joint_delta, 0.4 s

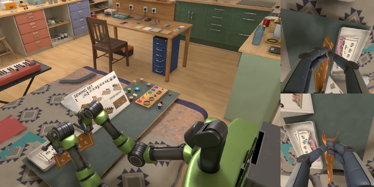R joints -12 57 84 -10 -91 -171, 775 -101 163, 16 0 -99, -99 2 -16, 0, tips 0 -7 145, 12 5 146, -12 5 146. L joints -13 58 82 -11 -90 -170, 779 90 163, 16 0 -99, 99 3 16, 0, tips 0 10 146, 12 -6 147, -12 -5 147. Torso joints 256. Base. Camera -6 453 1042, 47 -68 -56, -83 -56 -1

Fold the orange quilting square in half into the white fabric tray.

R503516441490625506500t500523487i500482491m500481490 L505516442490623506500t500475485i500519490m500520489 B500500500
